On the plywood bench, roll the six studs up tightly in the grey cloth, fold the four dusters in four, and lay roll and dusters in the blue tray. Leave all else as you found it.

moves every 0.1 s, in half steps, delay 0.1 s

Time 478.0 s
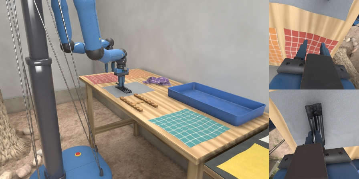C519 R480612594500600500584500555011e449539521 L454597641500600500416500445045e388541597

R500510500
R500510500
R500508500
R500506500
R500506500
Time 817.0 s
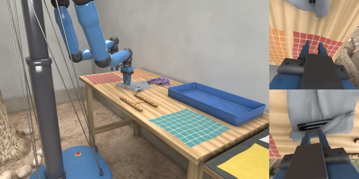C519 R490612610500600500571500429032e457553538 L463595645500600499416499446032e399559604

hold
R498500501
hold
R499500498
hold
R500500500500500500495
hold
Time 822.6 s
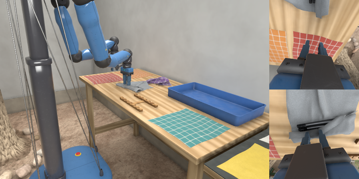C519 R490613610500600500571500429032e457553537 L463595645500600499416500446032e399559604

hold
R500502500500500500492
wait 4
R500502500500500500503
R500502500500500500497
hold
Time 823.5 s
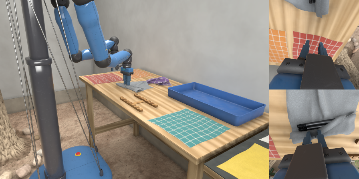C519 R490613610500600500571500429024e457553537 L463595645500600499416500446032e399559604

hold
hold
hold
hold
R499502498500500500494
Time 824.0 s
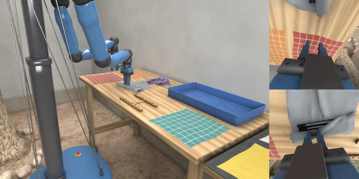C519 R490613610500600500571500429021e457553537 L463595645500600499416500446032e399559604

hold
hold
hold
R500502500500500500496
hold
R499502498500500500494
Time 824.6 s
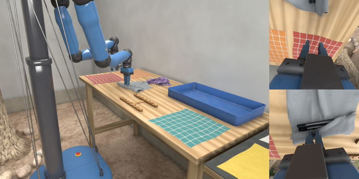C519 R490614610500600500571500429011e457553537 L463595645500600499416500446032e399559604

R499502498500500500494
hold
hold
hold
hold
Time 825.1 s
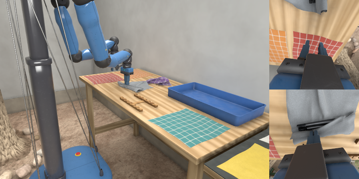C519 R490613610500600500571500429003e457553537 L463595645500600499416499446032e399559604

hold
hold
hold
hold
hold
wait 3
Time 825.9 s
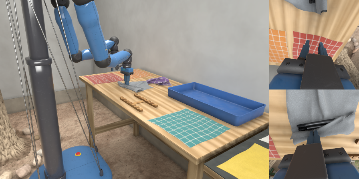C519 R490613610500600500571500429003e457553537 L463595645500600499416499446032e399559604

hold
hold
hold
hold
hold
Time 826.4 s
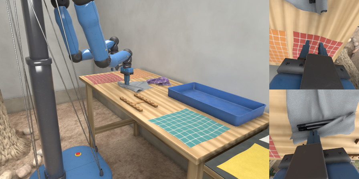C519 R490613610500600500571500429003e457553537 L463595645500600499416500446032e399559604

hold
hold
hold
hold
hold
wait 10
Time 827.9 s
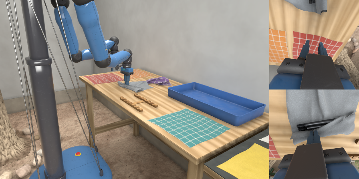C519 R490613610500600500571500429003e457553537 L463595645500600499416499446032e399559604

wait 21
R499500498
R497496497
R496492495
R493488494
R492486492
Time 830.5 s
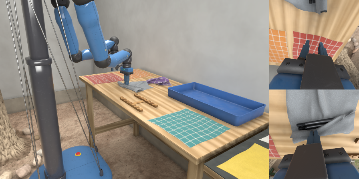C519 R489613610500600500571500429003e456554537 L463595645500600499416499446032e399559604

R492484492
R493484494
R493484494
R494486492
R495488493
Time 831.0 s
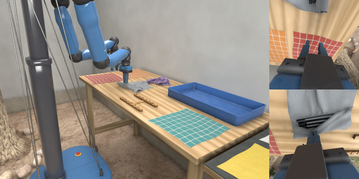C519 R487609608500600500571500429003e455554534 L463595645500600499416499446032e399559604

R496488495
R497490497
hold
R497498499
hold
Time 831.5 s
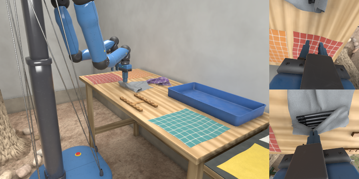C519 R486607606500600500571500429003e454555533 L463595645500600499416499446032e399559604

hold
hold
hold
R497500497
R493500494
R492500491501500497500
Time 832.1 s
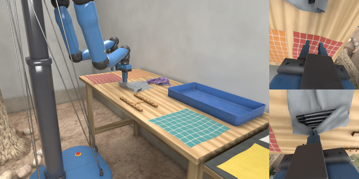C519 R486607606500600500571500429003e454555533 L463595645500600499416499446032e399559604

R489502490503500497500
R486502489503500497500
R486502489502500495500
R488502488504500494500
R486504489505500496500
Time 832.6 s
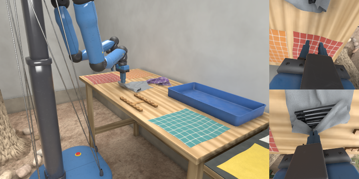C519 R483607603504600503571499429003e451557528 L463595645500600499416499446032e399559604

R484504489503500497500
R486504489502500495500
R487506490502500495500
R488508492503500497500
R488508492503500497500
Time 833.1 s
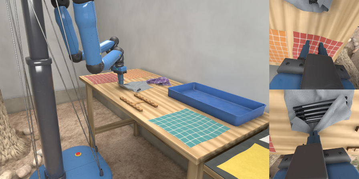C519 R479609601509599506571498429003e448559523 L463595645500600499416499446032e399559604

R490510493504500494500
R490512493504500494500
R490512493503500497500
R490510493503500497500
R490510493504500494500
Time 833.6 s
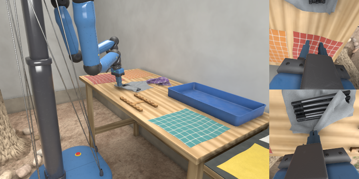C519 R476612599513599509571497429003e446560518 L463595645500600499416499446032e399559604

R489508494
R489506494501500497500
R490504493501500497500
R490504493502500499500
R489502494502502499500
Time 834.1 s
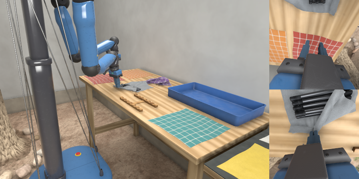C519 R474614597517598511570496429003e444560514 L463595645500600499416499446032e399559604

R487502495502502499500
R487502495502502499500
R488502497501502497500
R488500497501502497500
R488502497502504499500
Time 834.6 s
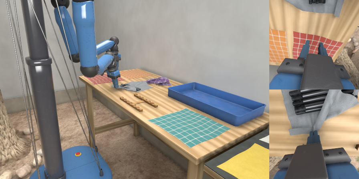C519 R471615596519597512569496428003e443561511 L463595645500600499416499446032e399559604

R488502497
R486502497502504499500
R486500497502504499500
R488500497502504499500
R488500499
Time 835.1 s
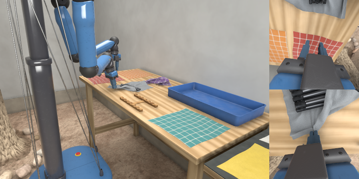C519 R467615595520597513566496425003e442561509 L463595645500600499416499446032e399559604

R489500500501502502500
R491500500501504502500
R491500500
R493500499502502499500
R493498499
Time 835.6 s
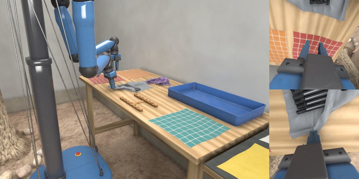C519 R465616595520597513564497423003e442561508 L463595645500600499416499446032e399559604

hold
hold
hold
hold
R499500498500500500508
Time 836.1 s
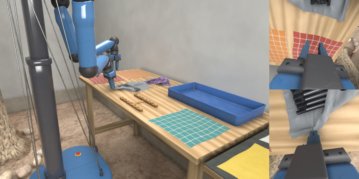C519 R465616595521597514564497423002e442561508 L463595645500600499416499446032e399559604

hold
hold
hold
hold
hold
R500500500500500500514
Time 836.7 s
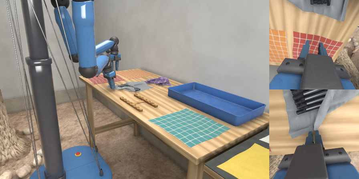C519 R464616595521597514564497423010e442561508 L463595645500600499416499446032e399559604

hold
R500500500500502500508
hold
hold
R500494500499498503500
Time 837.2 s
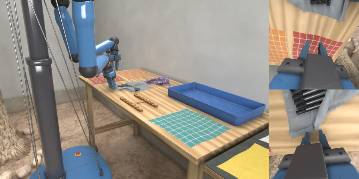C519 R464616595521597514563497422032e442561508 L463595645500600499416499446032e399559604

R500490500
R501484502497500503500
R500478500494500507500
R500476500495500509500
R500480500495500509500
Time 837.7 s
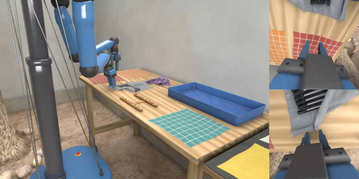C519 R464612595516598511564498423032e442561510 L463595645500600499416499446032e399559604

R503486501494500507500
R508490503495498504497
R516494506495496504500
R522496510496494506500
R530496513496492506500
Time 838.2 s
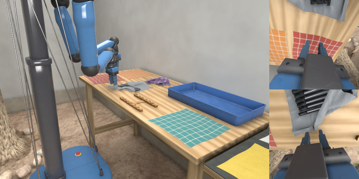C519 R467609596510599507565498424032e444560514 L463595645500600499416500446032e399559604

R535496515495490504500
R540496517495488504495
R545496517495486504491
R547496519495486504500
R548496520495486504497
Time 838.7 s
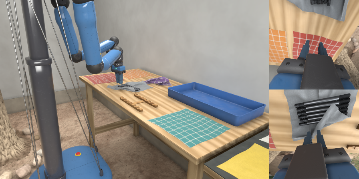C519 R478608601505600503574499432020e448559523 L463595645500600499416500446032e399559604

R546498521497486503500
R546498521497486503500
R545498517497486503500
R540498517499488503496
R535498515499490503500
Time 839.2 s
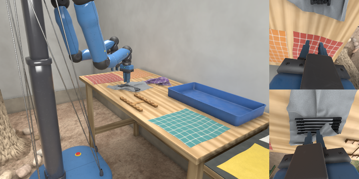C519 R491608606501600501582500443013e455555533 L463595645500600499416499446032e399559604

R530498513498490501500
R519498509
R508500503500498500500
hold
hold
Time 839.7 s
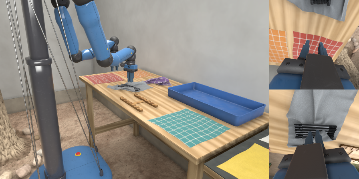C519 R496608609500600500585500448013e460552538 L463595645500600499416499446032e399559604

hold
R497506499
R496512502
R495518502
R494520501
R493522499
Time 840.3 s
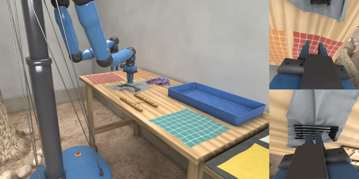C519 R495611609500600500585500448013e459552538 L463595645500600499416499446032e399559604

R494520501
R495516498
R495512498
R494506496
R494500492
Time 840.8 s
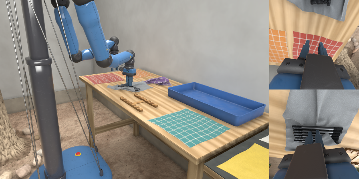C519 R494615609500600500585500448013e458553537 L463595645500600499416499446032e399559604

R494500487
R495500485
R496500480
R495498478
R493500475
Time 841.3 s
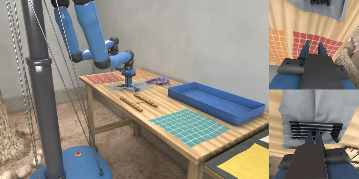C519 R493615605500600500585500448013e457554534 L463595645500600499416499446032e399559604

R495500474
R496500471
R496500471
R495500469
R496500471
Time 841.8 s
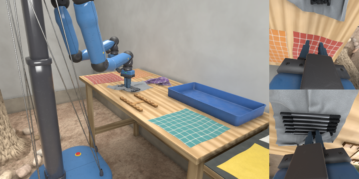C519 R491615597500600500585500448013e454557527 L463595645500600499416499446032e399559604

R496500471
R494500472
R494500472
R495500474
R497500477
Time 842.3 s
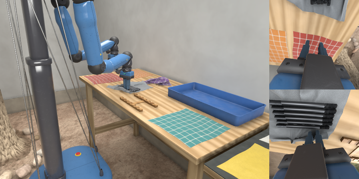C519 R490615589500600500585500448013e451559520 L463595645500600499416499446032e399559604

R497500479
R496502482
R497506484
R497510484
R496512486
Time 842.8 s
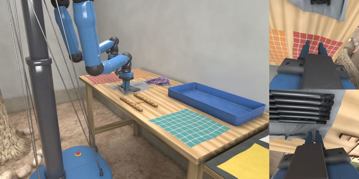C519 R489616584500600500585500448013e449560516 L463595645500600499416499446032e399559604

R496510486
R497506484
R496504482
R496502480
R494500476
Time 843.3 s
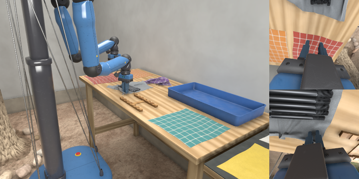C519 R488618579500600500585500448013e447560512 L463595645500600499416499446032e399559604

R492498473
R492500471
R492500471
R492500473
R493500475
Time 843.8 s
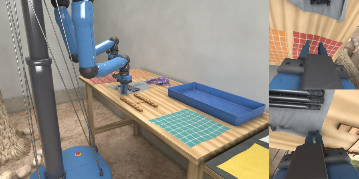C519 R486618572500600500585500448013e443561506 L463595645500600499416499446032e399559604

R494500476
R496500480
R496500486
R497500493
R498496496
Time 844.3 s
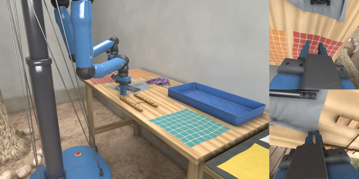C519 R485618567500600500585500448013e440561501 L463595645500600499416499446032e399559604

R500488500
R502480504
R501474506
R501470506
R501468506
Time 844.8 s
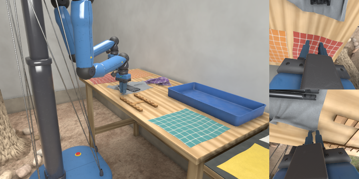C519 R485614567500600500585500448013e440561501 L463595645500600499416499446032e399559604

R501468508
R501470508
R501474506
R501478506
hold
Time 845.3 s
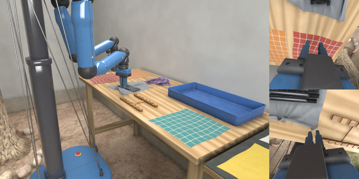C519 R485606569500600500585500448013e441561504 L463595645500600499416499446032e399559604

hold
R500500500
hold
hold
R505500507500494500500 L505500498500498500500
R512500512500486500503 L511502495
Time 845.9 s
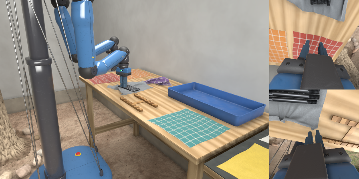C519 R485605570500600500586500448013e442561504 L463595645500600499416499446032e399559604

R518500516500480500500 L515504494502496499500
R520500520500478500500 L518504490
R521500523500476500500 L519504489500496500500
R524500524500474500500 L519504489500496500500
R526500526500472500500 L523506488500496500500
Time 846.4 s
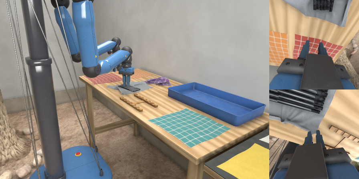C519 R491605575500600499594500467016e446561510 L468596642500600500418500443032e401559604

R527500527502472499504 L523506488500496500500
R528500529502470499500 L524506490500494500500
R528502529500468500500 L527508488500494500500
R529502531500466500500 L527508486500496500500
R531502530500466500504 L527508486500496500500
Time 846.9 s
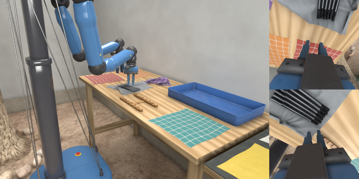C519 R498606583500600500600500495020e452559518 L475598639499600500421500439032e405558605

R531500530500466500500 L527510486499494498500
R529500531502466499500 L527510486499494498500
R529502531502468499500 L525510487500496500500
R531502530500468500503 L526510489502496499500
R531502530500468500500 L525510487502494499500
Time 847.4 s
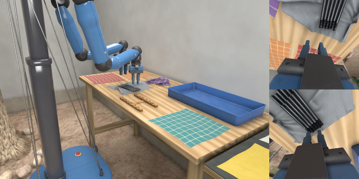C519 R507606592500600500596500528027e459556527 L482601635500600500424500435032e409556605

R528502529502470499500 L525510487500494500500
R525502526502470499500 L523512488499496498500
R525502526500472500503 L523512488499496498500
R524502524500474500500 L519512489500496500500
R522502521501476497500 L518510490500496500500
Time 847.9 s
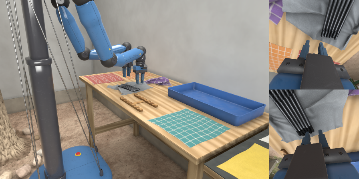C519 R514607599499600500584501554030e466552535 L489604632500600500427500432032e413555605

R519504518501480497500 L518510492
R516504517500482500500 L516512493500498500500
R514502516500484500500 L510512493500496500500
R509504511500488500500 L508512494
R508504508500492500500 L507512497
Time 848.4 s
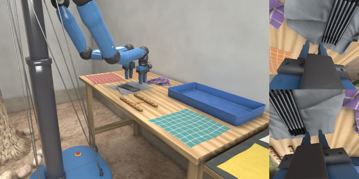C519 R519608604500600500573500568030e470548541 L493608630500600500429500429032e417554605

R504504505500494500500 L504512498
R501504502 L502512499
R500508500 L500512500
R500514500 L499514498
R500516500 L499516498
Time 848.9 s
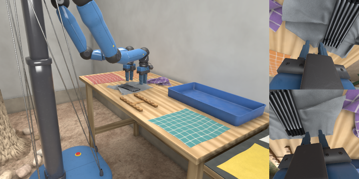C519 R520610605500600500571500571030e471547542 L494611630500600500429500429032e418553605

R500518500 L500516500
R500520500 L498516501
R498520501 L498516501
R497520499 L500516500
R499516498 L500514500
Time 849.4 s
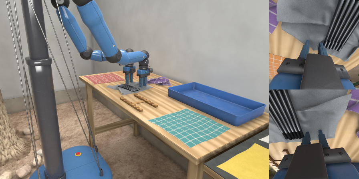C519 R520616605500600500571500571030e472546543 L493616630500600500429500429032e417554605

R500514500 L500510500
R500510500 L500508500
R499508498 L500508500
R500506500 L500506500
R500504500 L500504500
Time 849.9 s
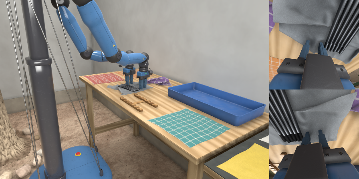C519 R520619605500600500571500571030e472546543 L494619630500600500429500429032e418553605

hold
hold
L498504501
R501506497 L496504502
L495504504
R503506497 L495504504
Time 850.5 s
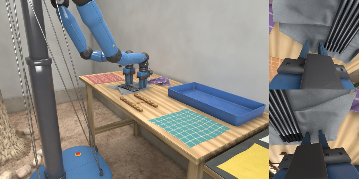C519 R520619605500600500571500571030e472546543 L493619630500600501429501429032e418553605

R504506494 L493504505
R506506493 L492504508
R506506493 L492504508
R504506494 L492504508
R503506492 L492504508
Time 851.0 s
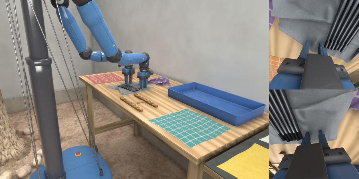C519 R521619604500600500571500571030e472546543 L492619631500600500429501429032e416554606

R505506491 L492504508
R506506493 L492504506
R506506493 L492504506
R506506493 L492504506
R504506494 L493504505
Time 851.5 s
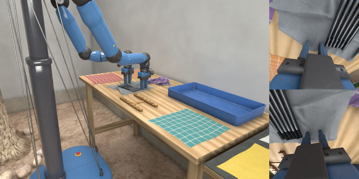C519 R522619603500600500571500571030e473546542 L490619633500600500429501430032e415554606

R502506495 L495504504
L495504504
R503506497
hold
R501506497 L499504503
